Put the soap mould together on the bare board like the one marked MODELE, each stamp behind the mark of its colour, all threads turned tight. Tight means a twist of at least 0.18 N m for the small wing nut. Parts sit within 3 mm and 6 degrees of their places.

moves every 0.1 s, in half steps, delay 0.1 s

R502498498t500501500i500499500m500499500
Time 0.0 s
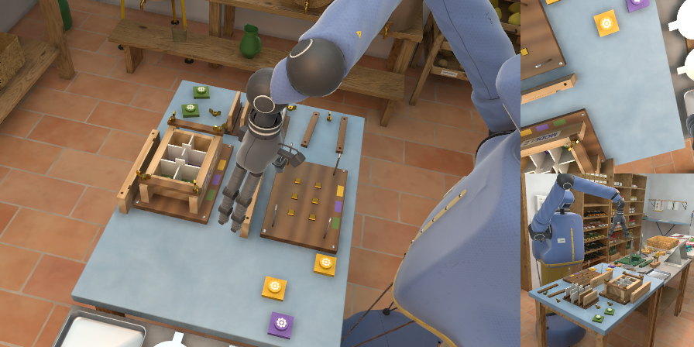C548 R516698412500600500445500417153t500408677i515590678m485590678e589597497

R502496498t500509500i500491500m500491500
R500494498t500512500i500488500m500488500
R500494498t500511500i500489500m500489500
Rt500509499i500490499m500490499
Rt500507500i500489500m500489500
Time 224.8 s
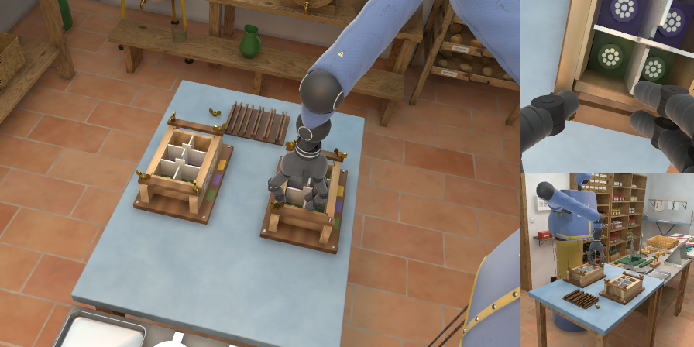C548 R547751449500600500600500504047t500464677i515533678m485533678e608614521

R467496463500480500500t500501500
R452498486500482500500
R452498515500482500500
R464500538500482500500t500497501
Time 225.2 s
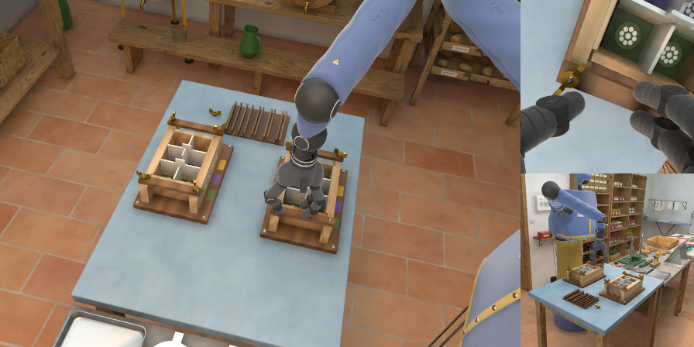C548 R539751445500600500598500519043t500468676i515533678m485533678e601614517

R486498548500482500500t500497501
R512498551500484500500t500497501e540498522
R532496535500490500500t500499500
R543496510500502500500
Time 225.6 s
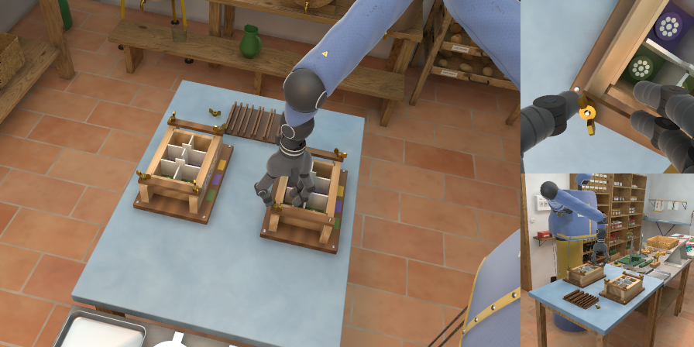C548 R539751454500600500596500529048t500463677i515533678m485533678e608613521

R542498486502528500500t500502499e526532522
R529498469502560500500t500504499e509550516
R519498457500580498500t500505499e493542507
R508498451500588498500t500506499e475522493
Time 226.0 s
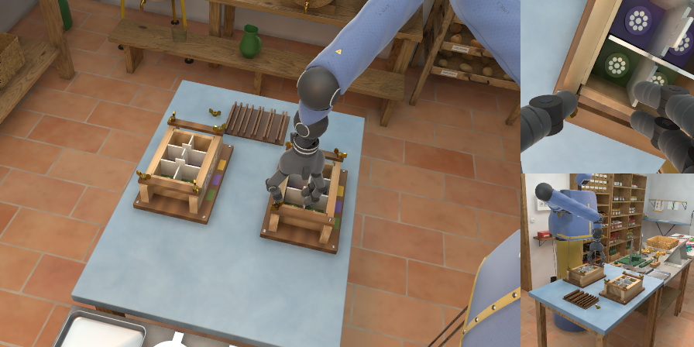C548 R545751451500600500600500494050t500460677i515533678m485533678e610620524

R502498447500588500500t500507499e468516486
R494498446500586500500t500508499e465506483
R486498446498582500500e462498478
R481498451498574500500t500509498e463502479
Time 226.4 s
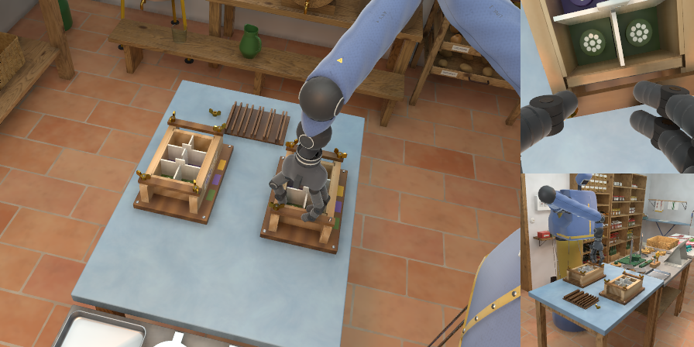C548 R545751444500600501581501441050t500461677i515533678m485533678e603620520

R478498459498560500500t500510498e471510484
R478498465498542500500t500511498
R480496469498528502500t500512498
R483496474498516502500t500513498
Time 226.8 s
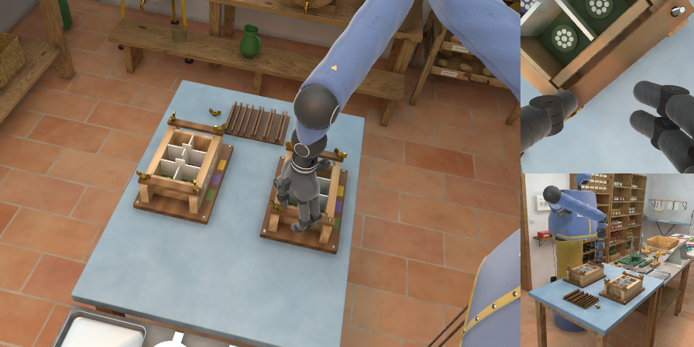C548 R543751439501600501549501413050t500461677i515533678m485533678e598621517

Rt500514497
Rt500515497
Rt500516497
Rt500517497
